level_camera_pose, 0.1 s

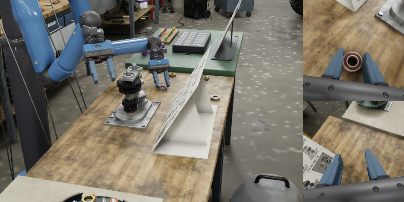R -166 478 1204, 25 68 -69, -94 0 -33, 48. L 38 708 1689, 16 68 -72, -97 0 -22, 40. Base. Camera 734, -1 43 91, 100 2 0
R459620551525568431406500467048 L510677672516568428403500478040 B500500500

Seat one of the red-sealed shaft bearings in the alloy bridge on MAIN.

L510677672516568428403500477031
